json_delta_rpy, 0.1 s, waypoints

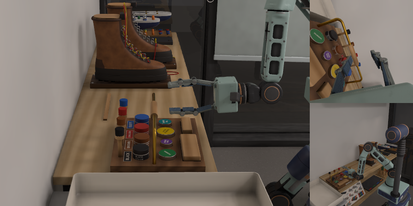R 592 202 172, 100 -1 -8, 8 0 100, 70. Base. Camera 680 1556 687, -2 -93 -37, -100 2 1

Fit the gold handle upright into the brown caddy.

{"arm": {"position": {"x": -9.7, "y": 0.3, "z": 23.7}, "rotation": {"roll": 0.1, "pitch": 7.7, "yaw": 0.0}}, "base": {"forward": 0.4, "left": 0.0, "turn_left": 0.0}}
